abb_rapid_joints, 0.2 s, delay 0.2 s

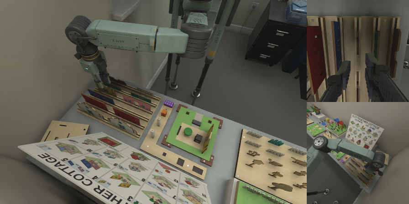R joints -18 107 87 91 73 92 17, 698 -258 102, 0 0 -100, -100 1 0, 24. Torso joints 607. Base. Camera 1011 146 621, -50 -24 -83, -43 90 -1
MoveAbsJ [-18.5,106.6,87.5,91.2,73.2,92.3,17.1], vmax, fine, tool0;
g_MoveTo 24.0;
Set_torso [607.1];
Set_base [0.0,0.0,0.0];

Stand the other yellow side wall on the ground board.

MoveAbsJ [-18.8,104.7,89.5,92.7,75.2,90.0,16.5], vmax, fine, tool0;
Set_base [0.1,0.1,0.0];
